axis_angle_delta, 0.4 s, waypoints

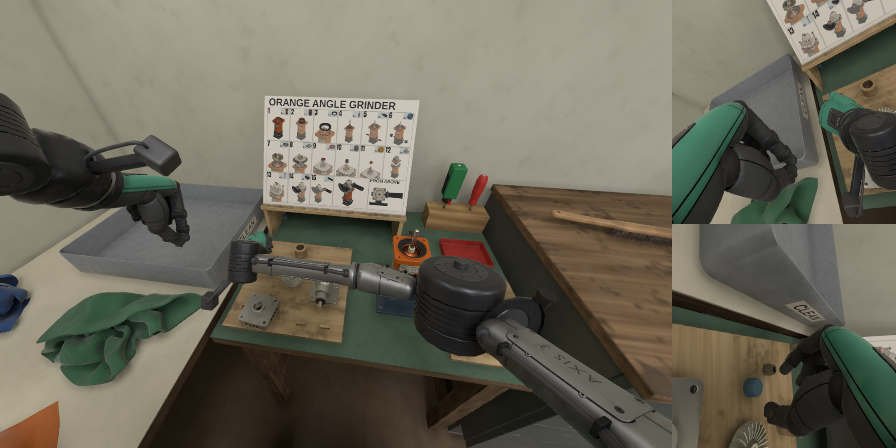R 556 181 46, 39 -31 -87, 72 69 7, 21, tips 15 22 125, 15 72 125, 6 44 74, -10 40 66, -21 39 59. L 426 254 263, 1 -1 -100, -99 -12 -1, 0, tips 14 -38 123, 19 -49 125, 7 -44 68, -10 -41 61, -22 -40 55. Base. Head 0 31. Camera 154 0 516, 77 0 -64, 0 -100 0

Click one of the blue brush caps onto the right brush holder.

right position: -0.4 -0.1 -0.9; rotation: -0.66 0.02 -0.76 0.7; thumb: 0.0 0.0 0.0; index: 0.0 0.0 0.0; middle: -0.1 -0.1 0.0; ring: 0.0 0.0 0.0; little: 0.1 0.0 0.1
left position: 0.0 0.0 0.0; rotation: -0.78 0.58 -0.26 0.4; thumb: 0.0 -0.5 -0.1; index: 0.0 -0.1 0.0; middle: 0.0 0.0 0.0; ring: 0.0 -0.1 -0.1; little: 0.0 0.0 0.0
base: 0.0 0.0 0.0
